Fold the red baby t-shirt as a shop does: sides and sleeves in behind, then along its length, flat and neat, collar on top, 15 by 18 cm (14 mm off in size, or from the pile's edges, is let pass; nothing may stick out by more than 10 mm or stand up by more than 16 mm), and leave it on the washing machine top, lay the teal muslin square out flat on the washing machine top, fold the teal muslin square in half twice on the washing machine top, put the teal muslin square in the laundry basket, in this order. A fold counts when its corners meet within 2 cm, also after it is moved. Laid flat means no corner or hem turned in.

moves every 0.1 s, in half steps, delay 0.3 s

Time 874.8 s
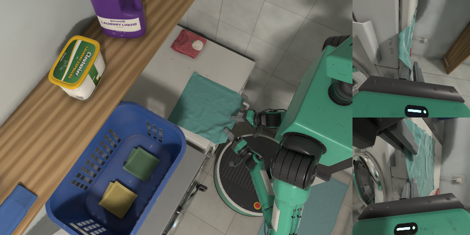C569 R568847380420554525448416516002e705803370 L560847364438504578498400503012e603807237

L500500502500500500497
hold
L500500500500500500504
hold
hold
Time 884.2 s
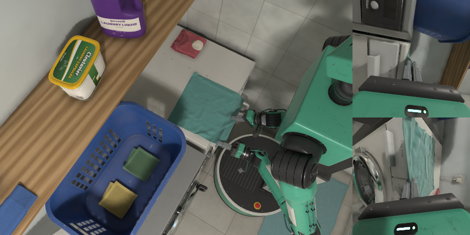C569 R568847381420554525448416516002e705803370 L549847347407504537497400502002e626806246

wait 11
R500506500500498500512 L502506502500500500514
R500510500500498500532 L502512502500500500536
R502512500 L504514502
R504508500500500500510 L504514500500500500506
R506504499 L508508499498502498500
R510500497 L512502497497504494500
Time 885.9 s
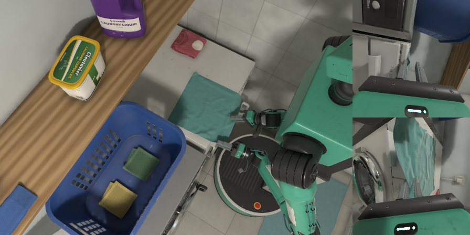C569 R568848380420554524448416515034e705803370 L549848347407504537497400502038e625807247

R516494495 L518498496497504492500
R522490496 L523498492497504494500
R529486494 L527498490497504494500
R531484495 L527496488497504494500
R529482494 L527494488499502494500
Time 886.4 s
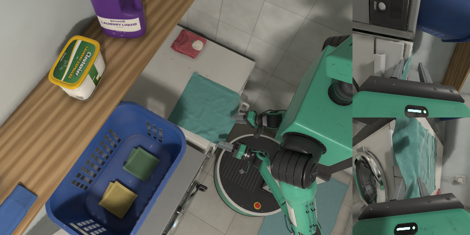C569 R571848380420554524448416515035e707801369 L552850346408508539492400504040e627804244

R524484496 L523496490498502496500
R514490497 L512498495498502498500
R504496500
hold
hold
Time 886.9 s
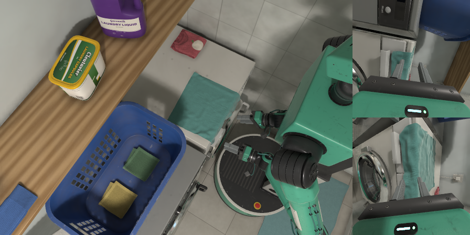C569 R578844378420554524448416515035e714795367 L559849343410514541488401506040e630800240

hold
hold
hold
hold
hold
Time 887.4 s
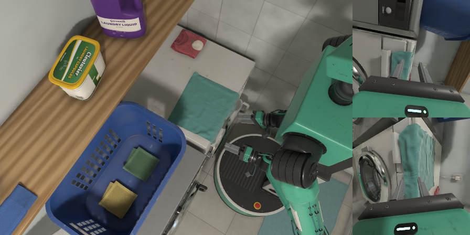C569 R578844378420554524448416515035e714795366 L559849343410514542488401506040e630800240

hold
hold
hold
R500490504498500496497 L500488504498500496497
R501480508499500492494 L501476506495502490492
R501472512499498490500e499514534 L503466508493504485500
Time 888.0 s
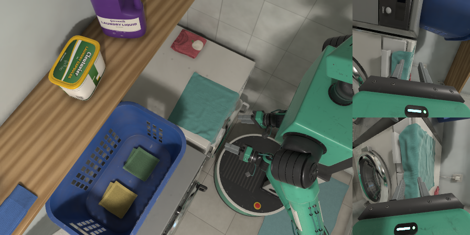C569 R579844378420555524448416516035e714795366 L559849343410514542487401507040e630800240

R501470512499498490496e497516534 L503466508491504485495
R499468516497500488500e492518527 L501464508491504483500
R497470518497502488495e484518519 L499466508492504481494
R492476519499500486500e478520518 L500468506490504481500
R492482521499500484497 L497474508490504481497
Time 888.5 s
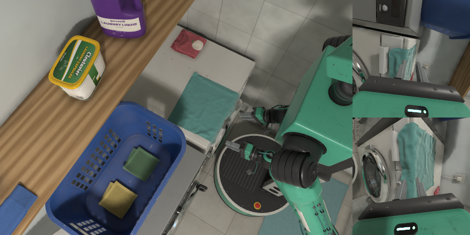C569 R579838381425562523440421516025e713798373 L560841345414528543476404513027e640795241

R488490527497500484500 L489480509488504479500
R483496531497500484497 L481488512488502479496
R475500536497500484500 L470492520488500477500e464542521
R468500544498500482497 L460496527486500475497e443558529
R460500551496500482500 L449496536486502475500e424572544
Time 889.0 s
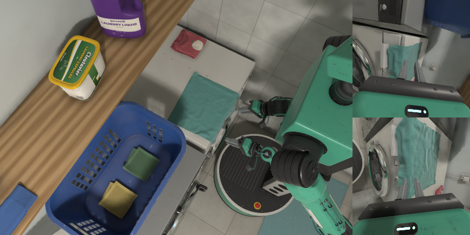C569 R576834388435573521429432518014e705805378 L557835348423549541457413524014e647793246

R453500556496500482500 L440496541486502475500
R447500560498500480500 L432496543484500473500
R445498560498500480496e393540535 L428494544484500473496
R443498559498500482500e392532539 L428496546486502473500
R443500559498500482495e392526539 L428496544486502473495
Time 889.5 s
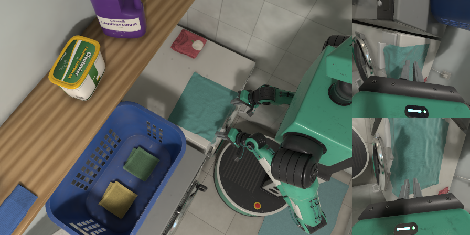C569 R564834401448583519419445519004e684817383 L542834357438571534439429535003e628811260

R445500554498500482500 L434498541486500475500
R450498550498500482500 L439498535486500475500
R452500546497500486500 L445500532488500479500
R456504543499500490500 L452504526491500485500e442504565
R458510541499500492500 L456512524495500490500e453500554
